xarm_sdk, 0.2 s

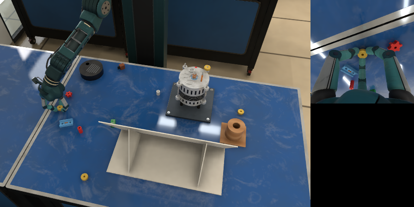R 574 -202 14, 0 0 -100, -67 74 0, 20, tips 0 -18 151, 16 9 151, -15 9 151. Base. Camera 1214 387 981, -61 -16 -78, -24 97 -1
arm.set_servo_cartesian([574.3, -202.5, 14.3, 179.8, -0.1, -137.9])
arm.set_gripper_position(112)
arm.move_thumb(0.0, -17.6, 151.2)
arm.move_index(16.4, 9.5, 150.9)
arm.move_middle(-15.3, 8.8, 151.0)
base.move(0.0, 0.0, 0.0)

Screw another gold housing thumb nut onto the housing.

arm.set_servo_cartesian([574.3, -201.9, 20.9, 179.8, -0.1, -137.9])
arm.set_gripper_position(27)
arm.move_thumb(0.0, -5.1, 144.8)
arm.move_index(-0.7, 0.0, 141.2)
arm.move_middle(1.6, -0.5, 140.8)
